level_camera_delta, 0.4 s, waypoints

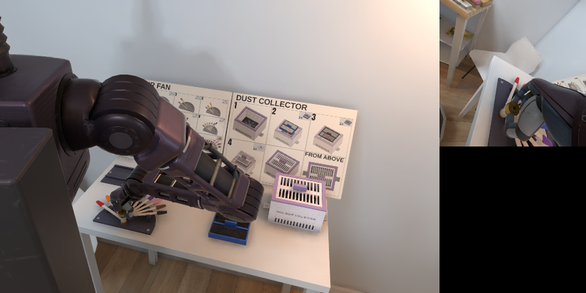R -248 686 672, 0 100 -1, -77 1 64, 10, tips 13 23 91, 15 54 92, 6 36 55, -8 33 50, -18 33 45. Base. Camera 722, 3 55 84, 100 -5 0

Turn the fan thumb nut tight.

R501499499502600499490t502508496i501491496m500501498r500501499l500501498 B500500500
